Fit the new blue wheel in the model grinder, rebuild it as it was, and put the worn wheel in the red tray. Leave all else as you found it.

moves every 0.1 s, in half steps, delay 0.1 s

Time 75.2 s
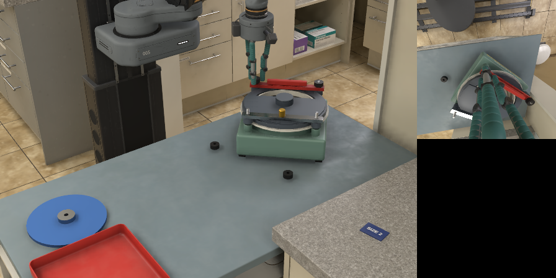C532 R532712675500600500523500597025e502593699

R500498500500384500500
R500498500500378500500
R500498500500378500500e497498496
R500498500502380500500
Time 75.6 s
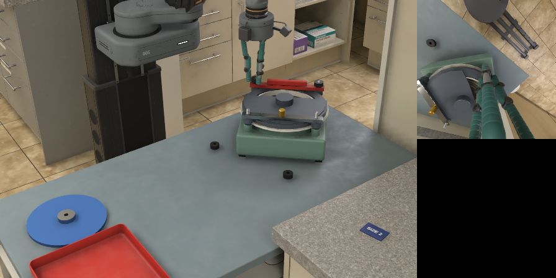C532 R532712675500600500440500580025e502592697

R500498502502380500500
R500498500502380500500
R500498502502378500500
R500498502502378500500
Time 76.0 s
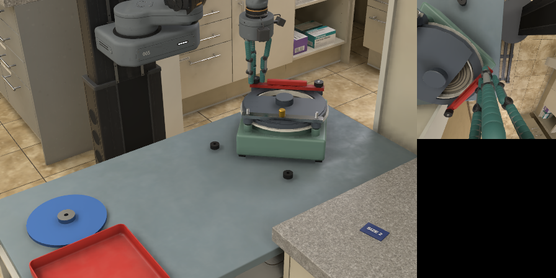C532 R532712675500600499401500514025e502592696

R500498502502380500500
R500498502502380500500
R500498502502380500500
R500498502502380502500
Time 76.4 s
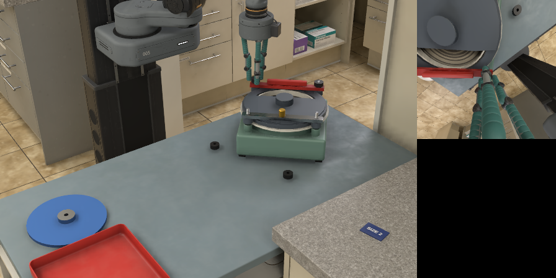C532 R532712675500600499427500431025e501591693

R498498502502380502500
R498498502502380502500
R498498502502378500500
R498498502502378500500
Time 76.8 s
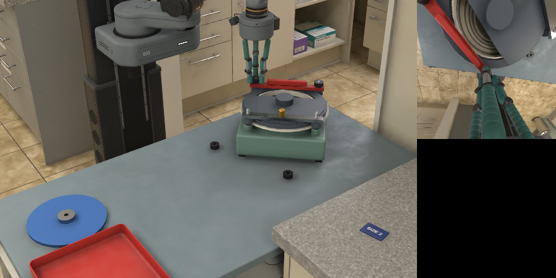C532 R532712675501600500519500402025e499591689

R498498502500380502500
R498498500500380502500
R498498500502380502500e498500490
R498498500502388502510
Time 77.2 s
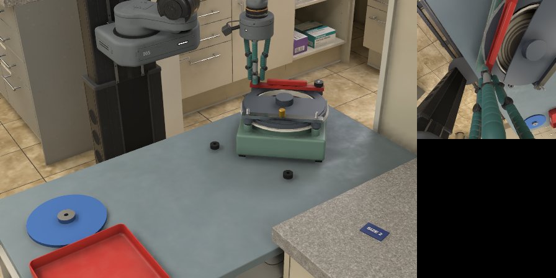C532 R532712675500600500583500444025e498591686

R498498500500430500508
R498500500500474500500
hold
R502500500500508500500
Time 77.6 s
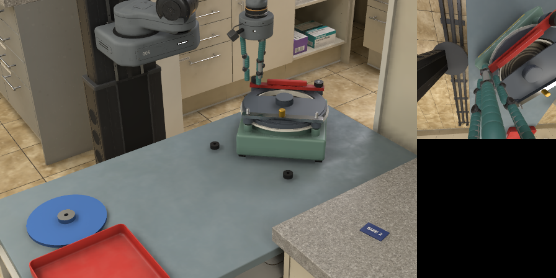C532 R532711675500600500599500484034e498591685

R500500500500550500500
R500500500500596500500
R500500500498616500500
R500500500498620500500
